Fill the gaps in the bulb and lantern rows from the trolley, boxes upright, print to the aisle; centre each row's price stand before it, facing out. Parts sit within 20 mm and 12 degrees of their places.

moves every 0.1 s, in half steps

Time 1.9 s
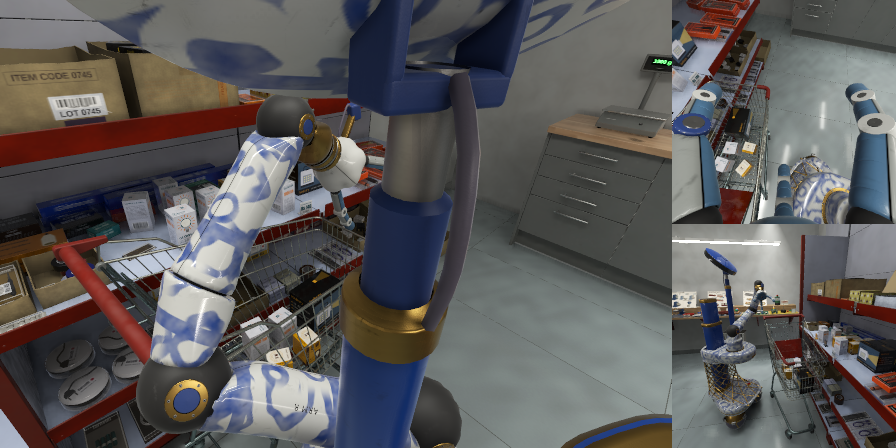C530 R517564403549559564556535425142t500418647i571541647m429541647e463587312

hold
R500496500
R500488500e500488500
R500476500e500476500
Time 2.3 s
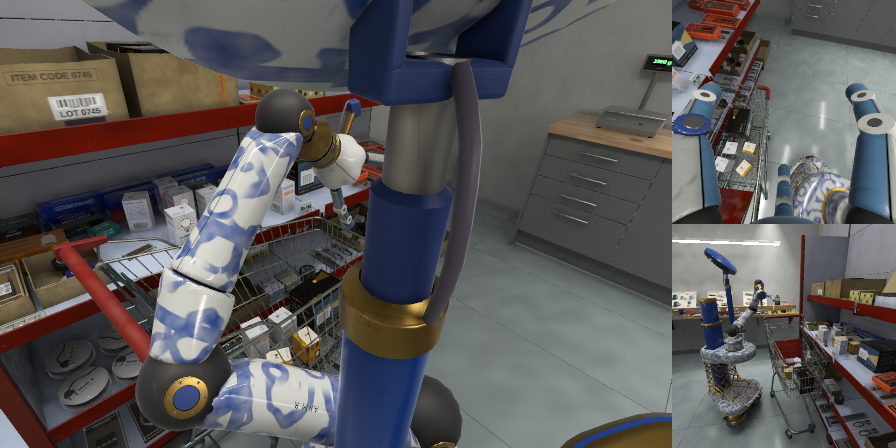C530 R517562403549559564556535425142t500418647i571541647m429541647e463585312

R501466502e500466500
R500458500e501458502
R502450499e504452502
R502452499e503456500
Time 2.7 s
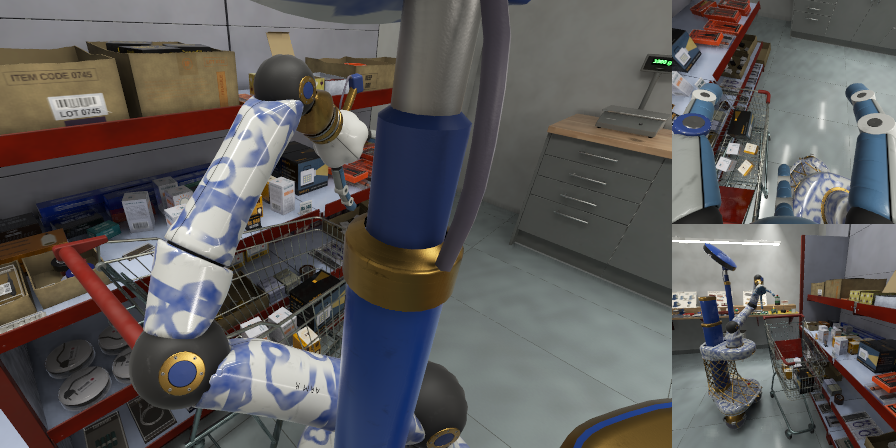C530 R517552403549559564556535425142t500418647i571541647m429541647e464576313

R500460500e500460500
R498460501e498460501
R500458500e500458500
R500458500e500458500
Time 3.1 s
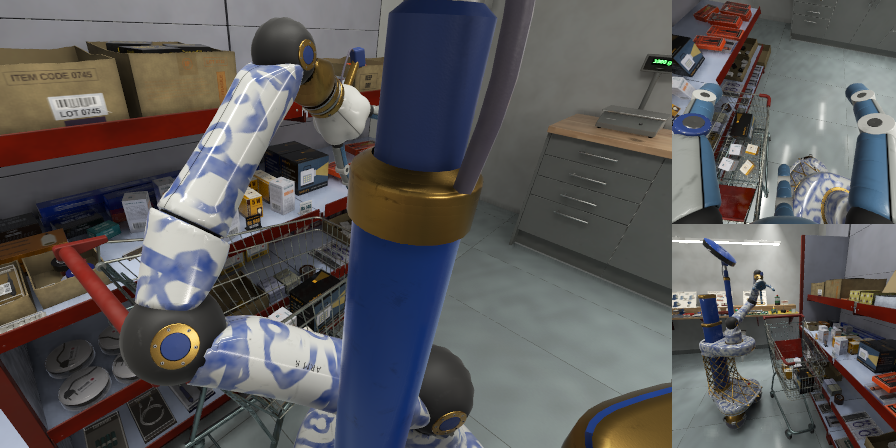C530 R517543403549559564556535425142t500418647i571541647m429541647e464567313

R500458500e500458500
R501462502e500460500
R501460502e500460500
R500458500e500460500
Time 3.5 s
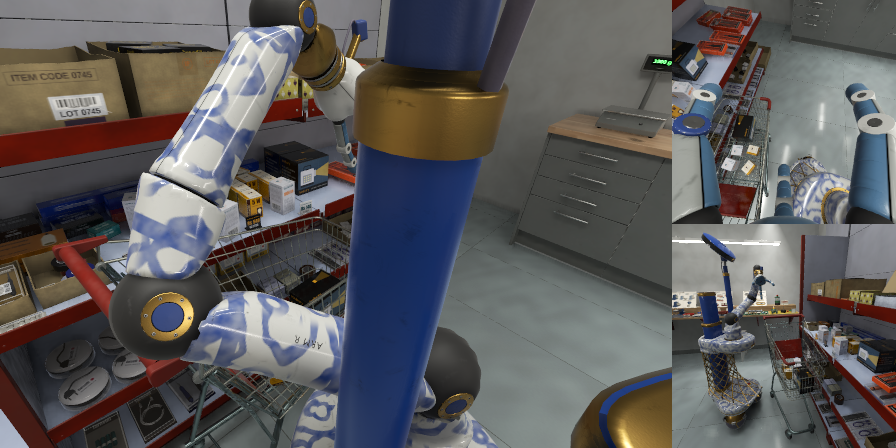C530 R517534403549559564556535425142t500418647i571541647m429541647e464558313

R500460500e500460500
R500462500e500462500
R500462500e500462500
R502462499e500462500
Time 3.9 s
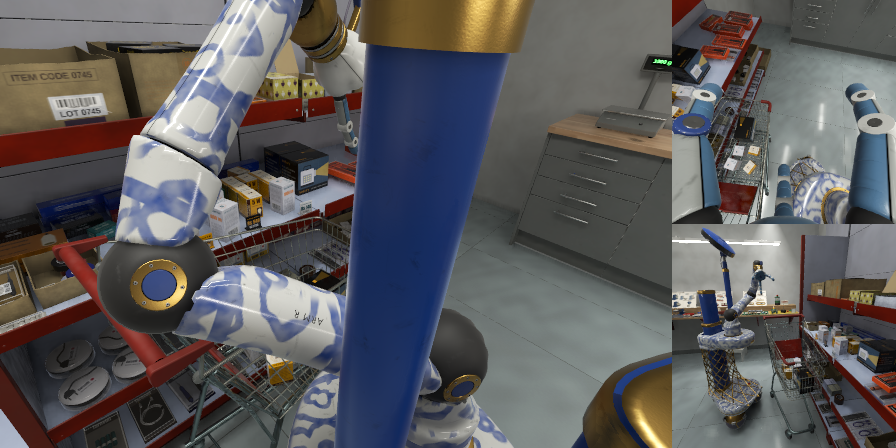C530 R517526403549559564556535425142t500418647i571541647m429541647e464550313

R502460499e500462500
R500464500e499464498
R500468500e499464498
R500472500e496468498
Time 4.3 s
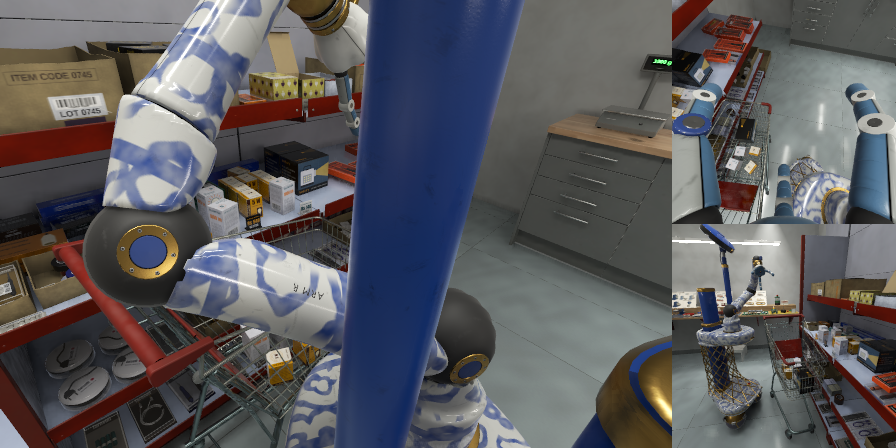C530 R517518403549559564556535425142t500418647i571541647m429541647e464542312

R500482500e496480498
hold
hold
hold
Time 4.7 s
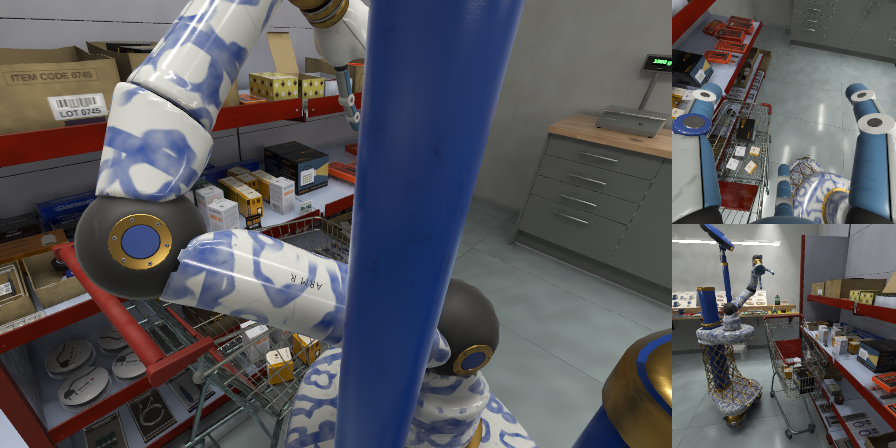C530 R517517403549559564556535425142t500418647i571541647m429541647e463539312

hold
hold
B502497503
B508491509
B515484518
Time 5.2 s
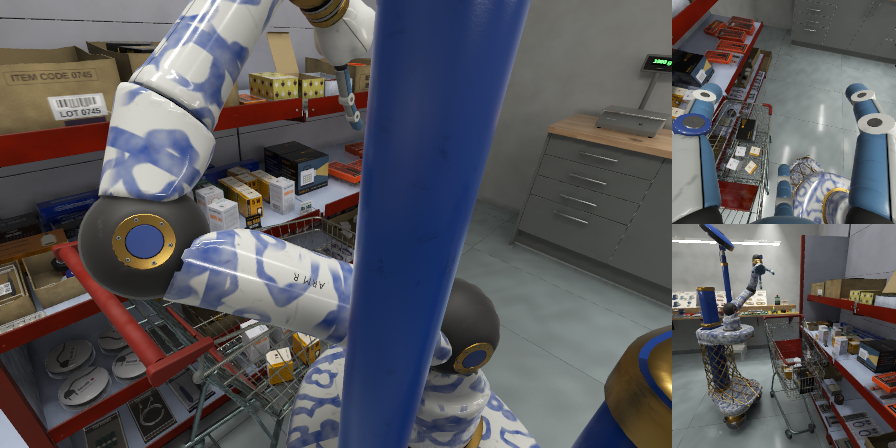C530 R517517404548559565557536426142t500418647i571541647m429541647e465539313

B521476526
B527469533
R504498502 B533463540
B538459545
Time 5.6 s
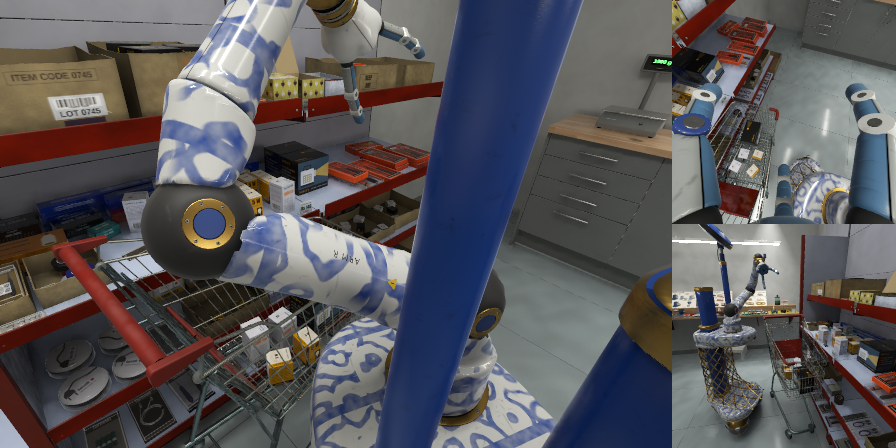C530 R517517416541559569564536432142t500418647i571541647m429541647e474539320

B542455549
B544453552
B545452554
B546451554
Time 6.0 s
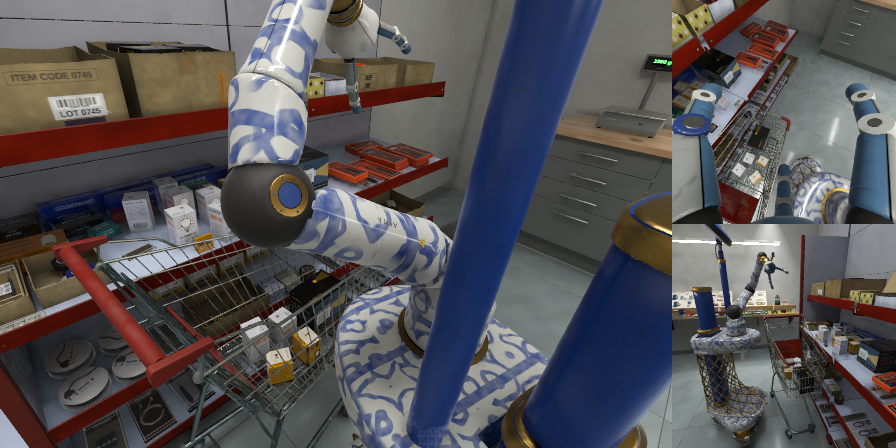C530 R515517435530559575574536443142t500418647i571541647m429541647e487539334

B544452552
B541455549
B537459544
B533464539
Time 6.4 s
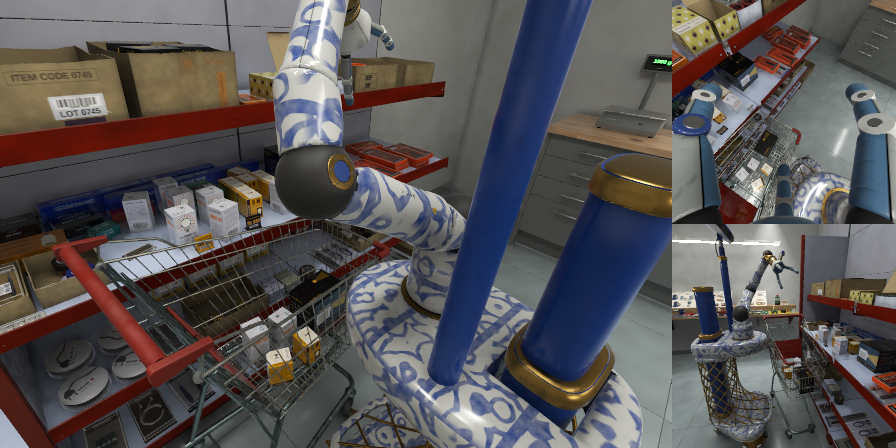C530 R510517453518559578581535454142t500418647i571541647m429541647e497539349

B528470533
B521477525
B513484517
B506492508
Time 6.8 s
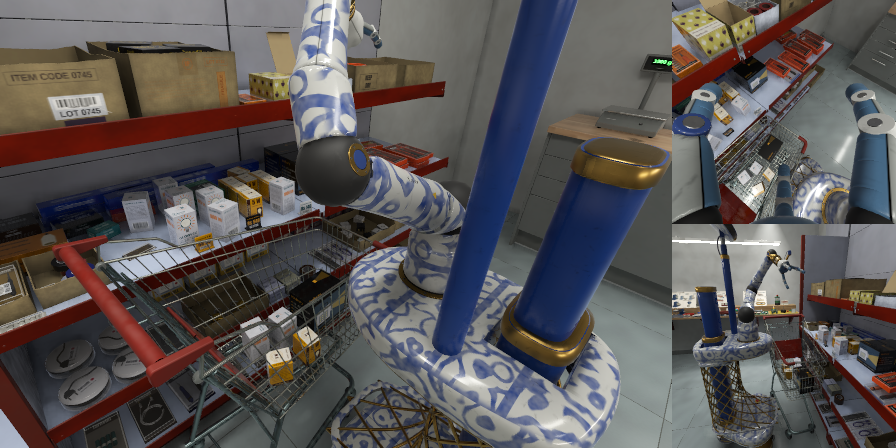C530 R506517463512559580585535461142t500418647i571541647m429541647e502539357

hold
hold
hold
hold
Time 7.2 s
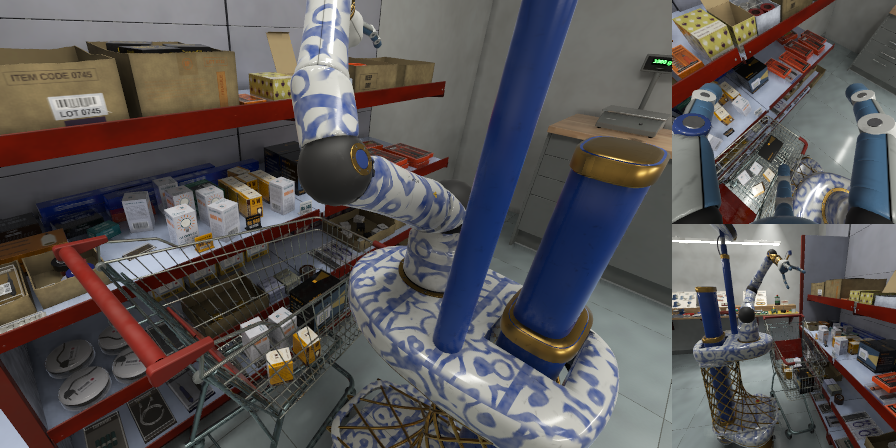C530 R506517463512559580585535461142t500418647i571541647m429541647e502539357

hold
hold
Rt500497499i503502499m497502499
Rt500489494i510506494m490506494
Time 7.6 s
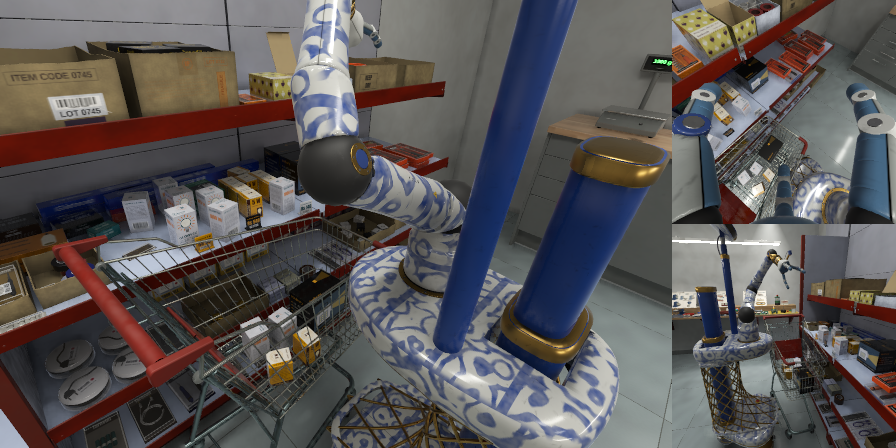C530 R506517463512559580585535461142t500417646i572542646m428542646e502539357

Rt500480487i518510488m482510488
Rt500477483i521512484m479512484
Rt500483485i517510486m483510486
Rt500491491
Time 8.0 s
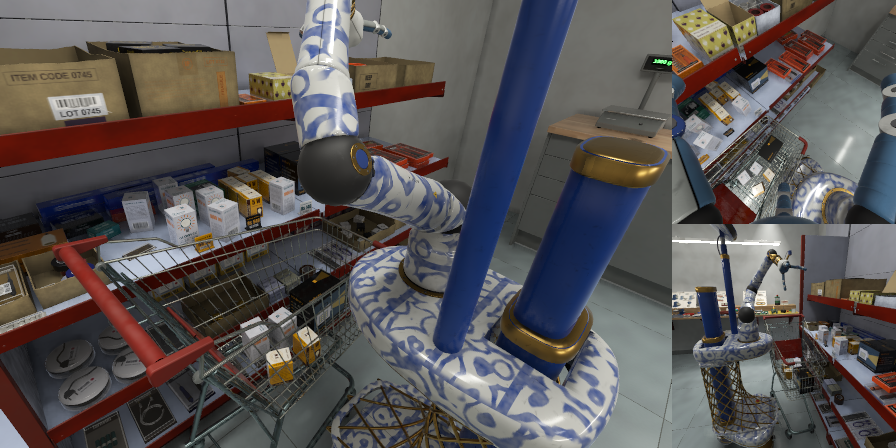C530 R506517463512559580585535461142t500393629i593554631m407554631e502539357

Rt500497497i504502496m496502496
hold
hold
R501500502
R502500510500498503500
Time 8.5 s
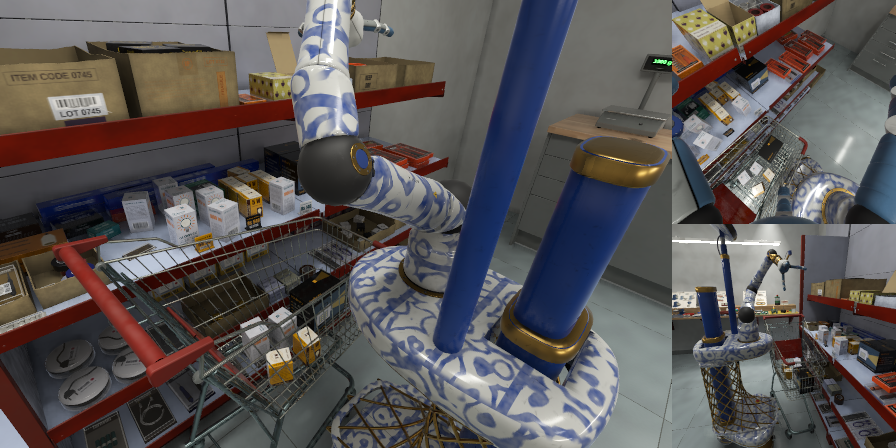C530 R506517463512559580585536461142t500391627i596555629m404555629e502539357

R507502524497496507500e512478504
R513504540497496510500e521462505
R518506553498494514500e529452509
R519514565497492517500e535442515
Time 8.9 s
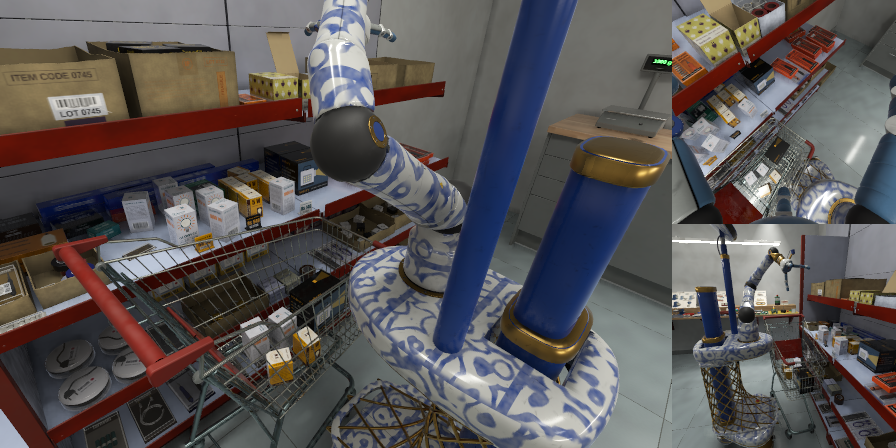C530 R509518473503562578583542463142t500391627i596555629m404555629e506531359

R518524575495490521500e544434521
R517536583494492523500e552426529
R517550588493492525500e562422537
R513564588492492527500e569422547
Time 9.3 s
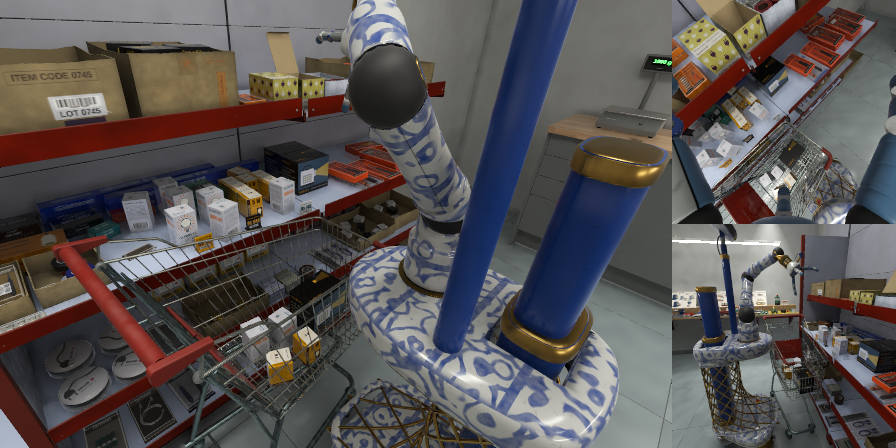C530 R512527491487566574577554465142t500391627i596555629m404555629e517515366

R506580586491494529500e575422558
R499598579488496528500e580426569
R491612565488498528500e584434578
R485624552487500526500e585444590
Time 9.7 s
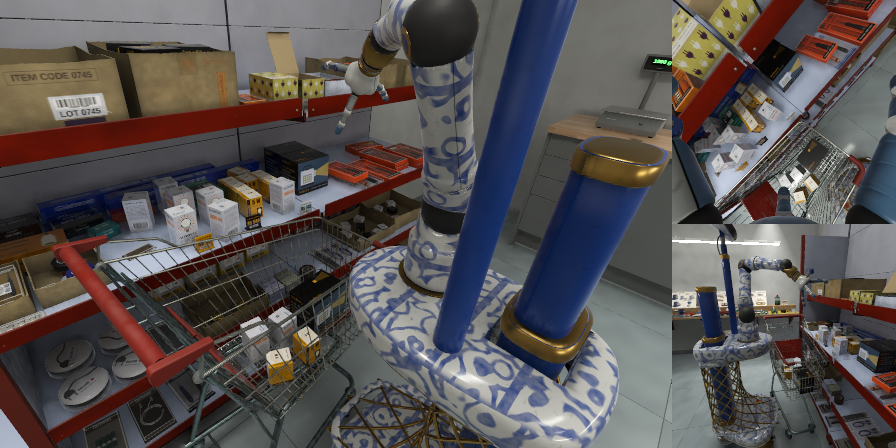C530 R511550507472568568565565461142t500391627i596555628m404555629e534499381

R480630534484502523500e582454599
R474636516482504520500e579466606
R469636497481504518500
R467630481480502514500
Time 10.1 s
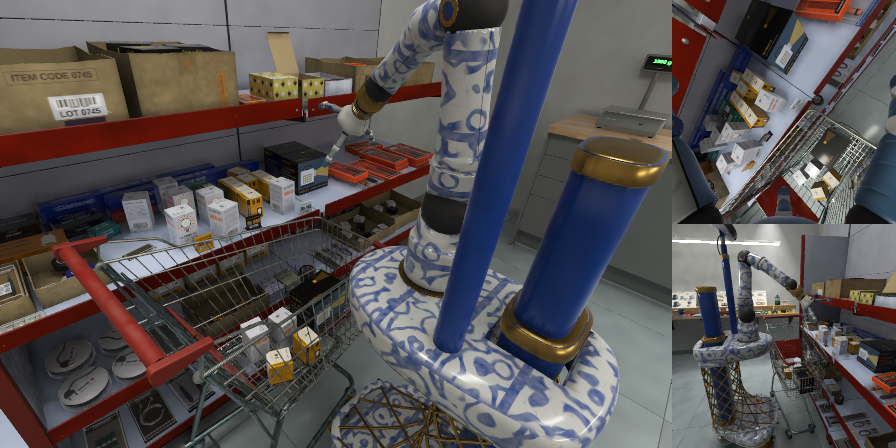C530 R505579509463572559554568451142t500391627i596555628m404555629e551491404

R470622467481502511500
R471612455483502507500
R473598448483502504500
R478584444485500503500
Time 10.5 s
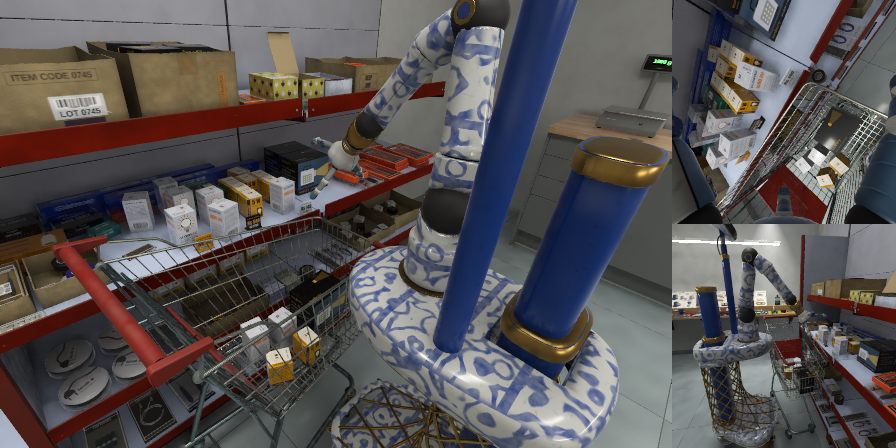C530 R499602499460577550550564441142t500391627i596555628m404555629e562493427

R482570447486500500500e527524577
R488556452487500499500e519524562
R490544458490500500500
R493530469493498500500
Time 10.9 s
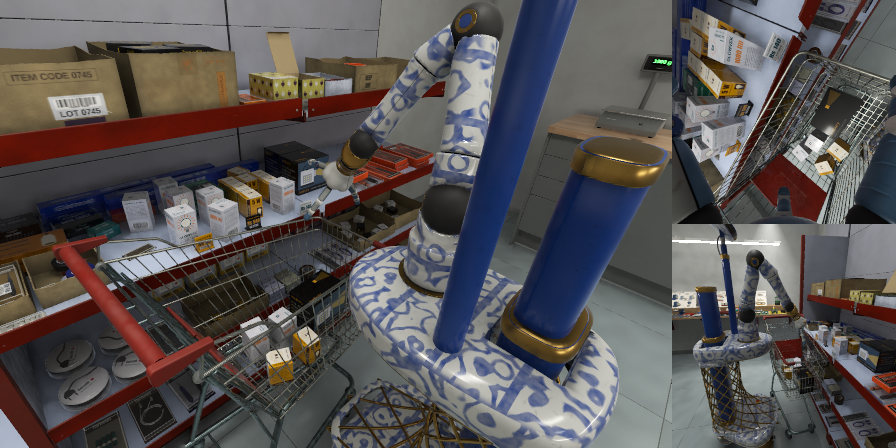C530 R496614489460581543550559436142t500391627i596555628m404555629e567499441

R497520478
R499510488497500500500
hold
hold
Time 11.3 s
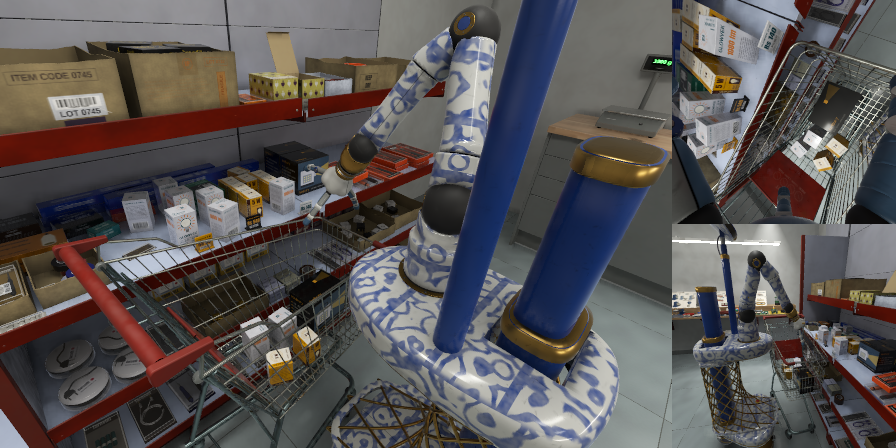C530 R496616486460582542550558436142t500391627i596555628m404555629e567500444

hold
hold
R498518497498502497500t500502502i498499502m502499502
R494538492494506492500t500508507i492496506m508496506
R488560486491512487500t500512509i488494508m512494508e460536562
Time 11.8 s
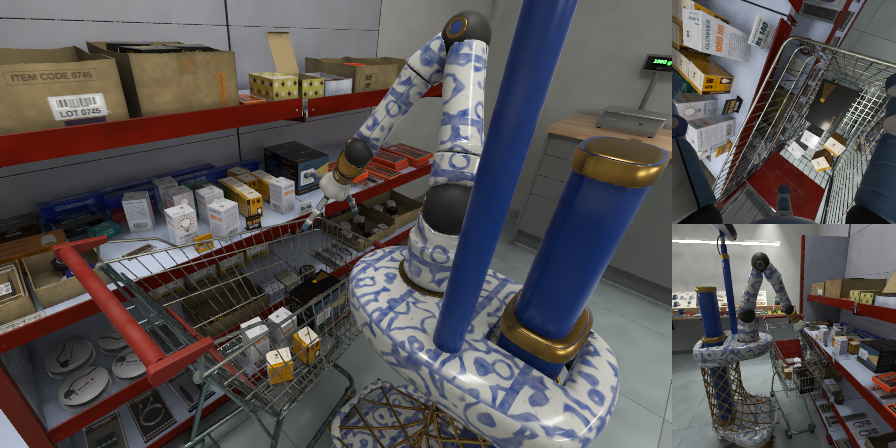C530 R495622485465584541550554432142t500395631i591553632m409553632e565502448

R485576479489514481500t500511508i489494507m511494507e445550575
R487586475487516478500t500512509i491495507m509495507
R489590474487518478500t500509507i495497504m504497504
R489592474487518478500t500503502i497498503m503498503
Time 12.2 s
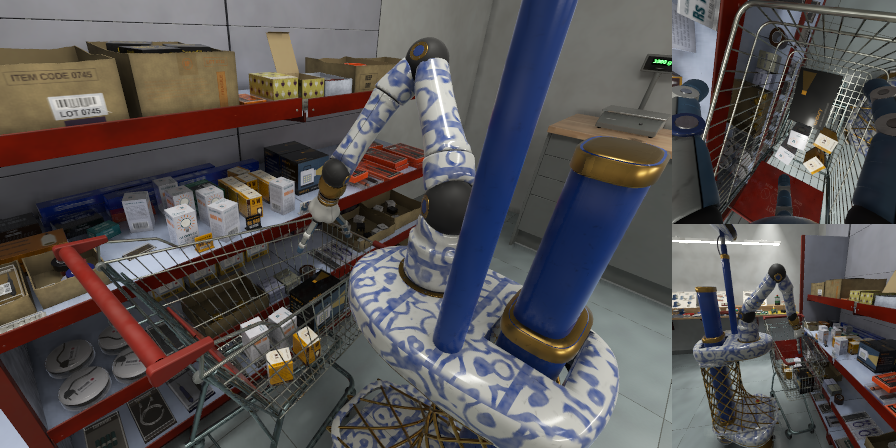C530 R493641480484592535548538421142t500409641i581547639m418547639e552515464

R487590475487518478500i498498502m502498502
R489588474485518479500t500505502i491494505m510494505e431580544
R489588474485518479500t500500501i498499502m503499502e435588540
R490586475486516480500t500504502i493496504m508496504e441586531
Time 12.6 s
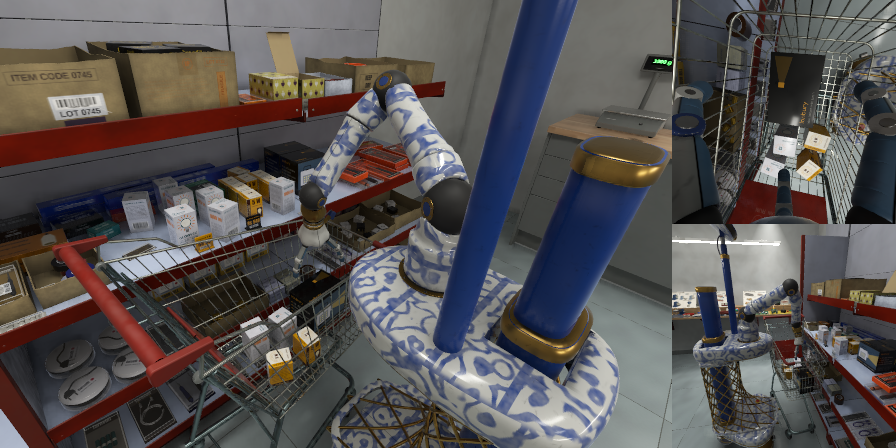C530 R491661474503597525542521412142t500410642i577544643m424544643e536533475

R492580481487514482500t500513505i480489507m520489507e453580523
R498562490490512485500t500502501i497498502m502499501
R500540497494508492500t500497499i506504497m493504497
R500520500498504497500t500492497i512507495m487507495
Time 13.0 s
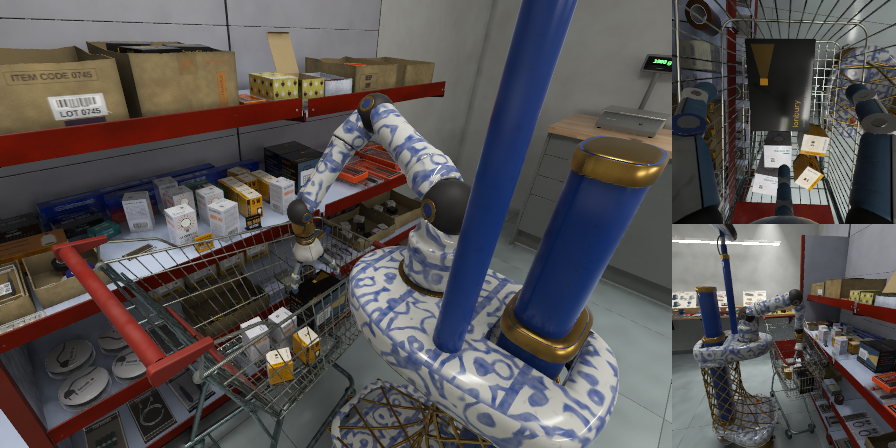C530 R490673472514597518536512408142t500413643i573542645m427543644e528547478

hold
hold
hold
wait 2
R501498502
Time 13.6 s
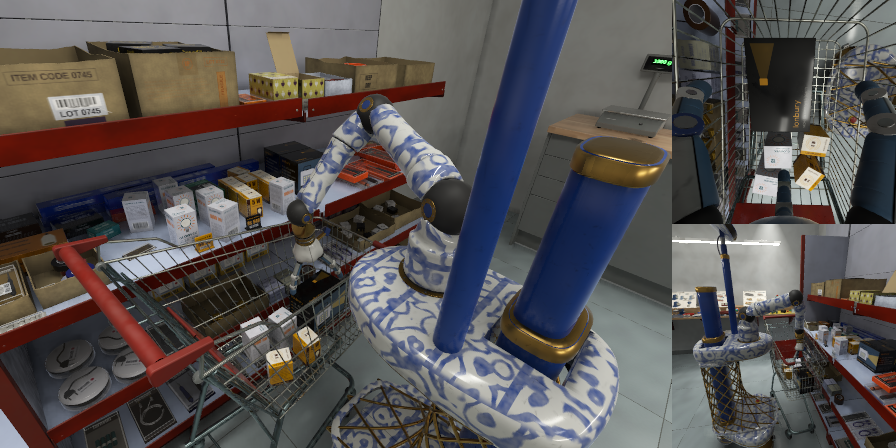C530 R490673472514597518536512408142t500410642i577544643m423545643e528548479

hold
hold
hold
R501522504
R501544509
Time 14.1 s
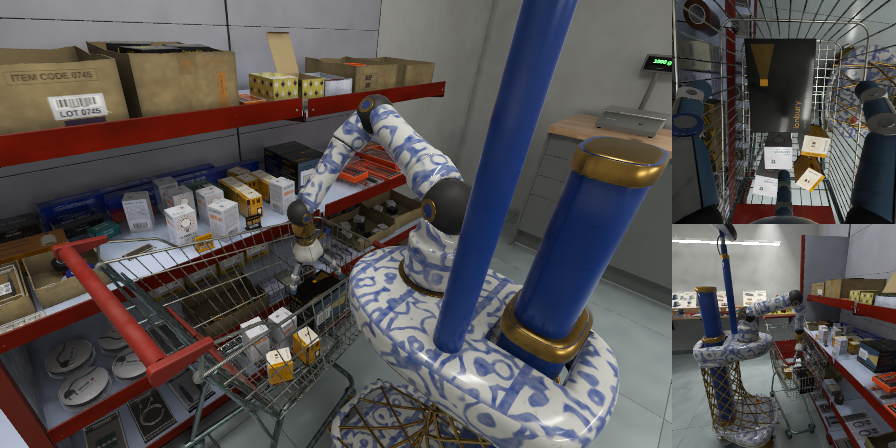C530 R490675473514597518536512408142t500410642i577544643m423545643e527549479

R502554513
R502554513
R504550512e497544510
R504546509
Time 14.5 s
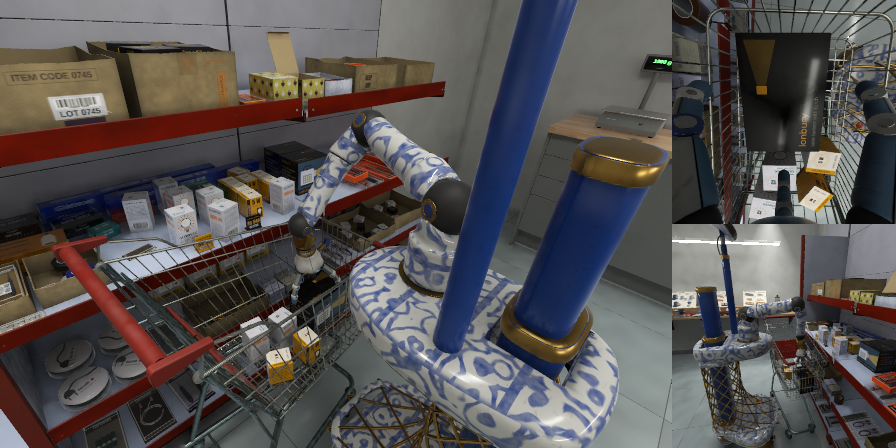C530 R491687475514597518536511408142t500410642i577544643m423545643e525559481

R504542509
R505538507t500505503i498499502m503498502
R503530505t500508504i496498503m505497503
R503524505i495497503m505497503
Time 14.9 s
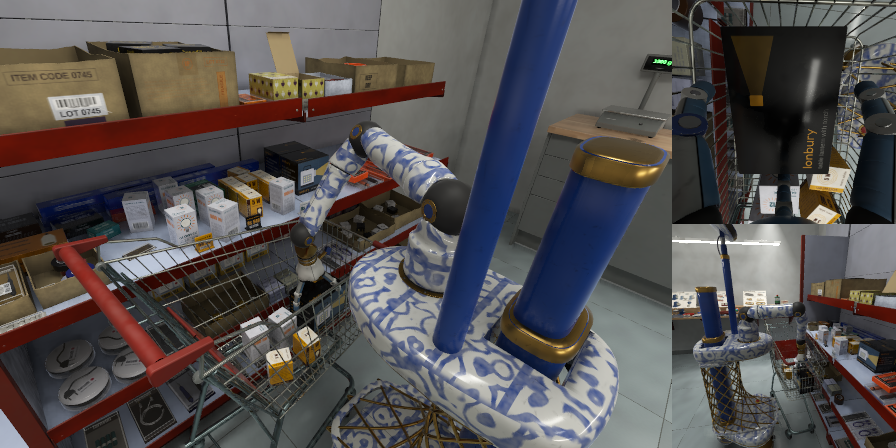C530 R492695477514597518536511407142t500414645i576544644m425543644e524566481

Ri494496503m505498503
R500504500t500501501i494497502m504498502
R500500500m504498501
Rt500502500i495497500m504498500
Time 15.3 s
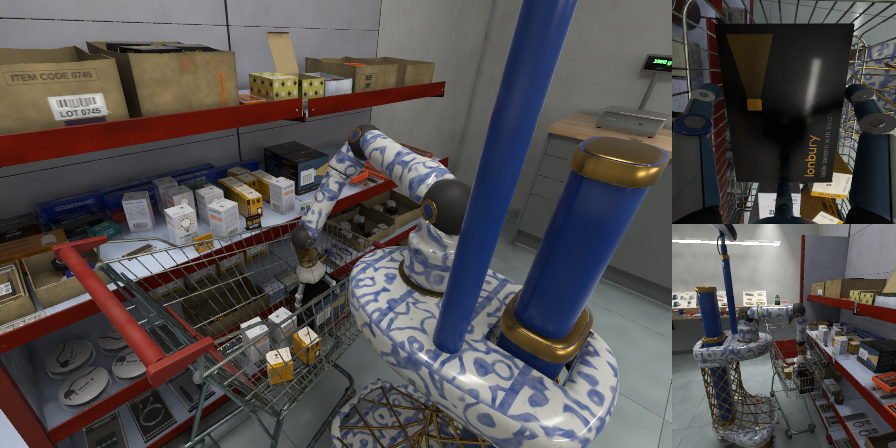C530 R492697477514597518536512408142t500418647i569540647m431540647e524567481

Rt500504500m504497500
Rt500504500i496498500m504498500
Rt500505500i496498500m504497500
Rt500504500i496497500m504498500
Rt500504500i501500500m499500500
Rt500503500i501500500
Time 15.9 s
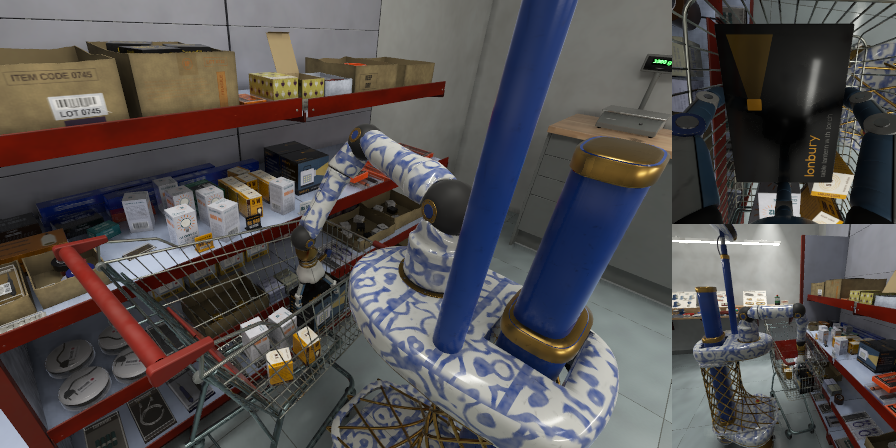C530 R492697477514597518536512408135t500426647i565538646m434538646e524567481

Rt500503501i492495502m508495502
Rt500515503i477486503m524486503
Rt500526503i463478501m538479501
Rt500531502i460476499m541477500
R500494500m538479500
